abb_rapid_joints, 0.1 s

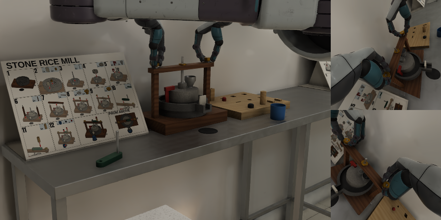R joints 111 51 -78 114 64 -69 43, 736 -127 236, 1 0 -100, 93 37 1, 18, tips 19 39 152, 34 75 154, 9 80 154. L joints 120 52 -89 109 84 -55 11, 736 123 240, 2 0 -100, -68 73 -1, 17, tips 23 -39 152, 35 -76 154, 9 -77 154. Torso joints 432. Base. Camera -373 957 419, 76 -60 -25, -62 -78 0
T_ROB_R: MoveAbsJ [110.7,51.1,-78.3,113.8,63.7,-69.0,43.4], vmax, fine, tool0;
T_ROB_R: g_MoveTo 18.1;
T_ROB_R: Set_thumb [18.7,38.7,152.3];
T_ROB_R: Set_index [33.8,74.7,153.8];
T_ROB_R: Set_middle [9.3,79.6,154.4];
T_ROB_L: MoveAbsJ [120.0,52.3,-89.4,108.6,84.2,-54.9,11.3], vmax, fine, tool0;
T_ROB_L: g_MoveTo 17.1;
T_ROB_L: Set_thumb [22.9,-39.1,152.4];
T_ROB_L: Set_index [34.7,-76.4,154.3];
T_ROB_L: Set_middle [8.8,-76.9,154.0];
Set_torso [431.8];
Set_base [0.0,0.0,0.0];

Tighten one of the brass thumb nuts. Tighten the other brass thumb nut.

T_ROB_R: MoveAbsJ [111.1,49.7,-78.9,115.1,57.9,-75.7,55.8], vmax, fine, tool0;
T_ROB_R: g_MoveTo 2.2;
T_ROB_R: Set_thumb [26.7,65.7,142.3];
T_ROB_R: Set_index [31.3,62.4,149.3];
T_ROB_R: Set_middle [8.3,62.6,147.4];
T_ROB_L: MoveAbsJ [119.2,51.5,-88.5,104.9,94.2,-55.1,-5.0], vmax, fine, tool0;
T_ROB_L: g_MoveTo 2.7;
T_ROB_L: Set_thumb [22.0,-66.1,142.4];
T_ROB_L: Set_index [31.8,-61.8,149.6];
T_ROB_L: Set_middle [8.2,-63.0,148.0];
Set_base [-0.1,-0.1,0.0];
